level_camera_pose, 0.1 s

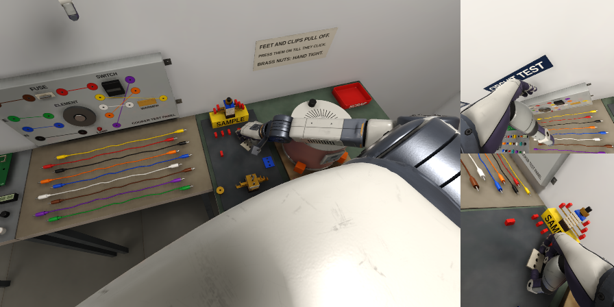R 69 735 455, 0 100 0, -71 0 70, 22, tips 16 21 106, 17 73 107, 7 43 67, -10 41 59, -21 39 54. L -292 201 429, 0 100 0, 56 0 -83, 96, tips 15 12 123, 21 -106 124, 4 -106 125, -13 -107 122, -28 -104 102. Base. Head -34 60. Camera 1523, 0 87 50, 100 0 0
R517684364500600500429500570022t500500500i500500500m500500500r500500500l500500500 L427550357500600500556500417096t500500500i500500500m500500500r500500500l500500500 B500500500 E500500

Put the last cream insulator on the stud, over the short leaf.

R518682363500600500429500570008t501515496i502486495m500500497r500501497l500501498 E499499
